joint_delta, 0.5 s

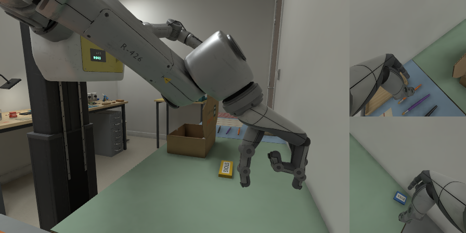R joints 69 64 -96 108 35 -40 75, 673 -242 161, -1 0 -100, 97 25 -1, 50, tips 11 5 134, 16 96 136, 7 47 80, -11 44 71. L joints 77 104 -109 95 139 -25 -35, 505 633 220, -2 -14 -99, -98 18 0, 16, tips 15 -28 134, 16 -74 135, 7 -47 80, -11 -43 71. Torso joints 809. Base. Camera 630 -624 344, -35 92 -19, 94 35 0

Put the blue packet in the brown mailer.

R465368478260517611459500t500499500i500500500m500500499r500500500 L500502500502501500499501t500500500i499500500m500500500r500500500
